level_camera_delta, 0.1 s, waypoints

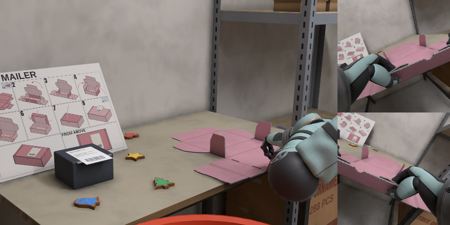R 435 425 1296, -51 86 -5, -55 -27 79, 9, tips 12 30 103, 18 51 105, 3 52 104. L 307 424 1181, 11 86 50, 72 27 -64, 9, tips 12 -30 104, 17 -51 104, 3 -52 104. Base. Camera 471, 0 25 97, 100 -1 0

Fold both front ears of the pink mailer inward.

R508499511499501498512t500491500i500508500m500508500 L488499494499499500513t500510500i500491501m500492500 B499500500
